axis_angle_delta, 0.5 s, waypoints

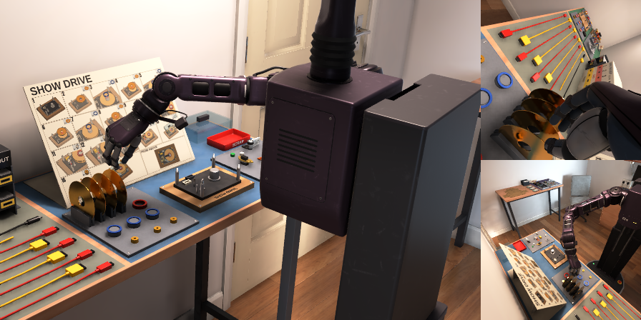R 587 -76 138, 34 -3 -94, 9 100 0, 15, tips 12 25 104, 20 53 106, 5 53 105, -8 34 56, -18 33 50. Base. Camera -380 842 754, 52 -75 -41, -81 -59 6

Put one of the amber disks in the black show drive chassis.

position: 1.1 -0.2 -3.4; gripper: 1.6; thumb: 0.0 0.0 0.0; index: 0.0 0.0 0.0; middle: 0.0 0.0 0.0; little: 0.1 0.0 -0.1
base: 0.0 0.0 0.0
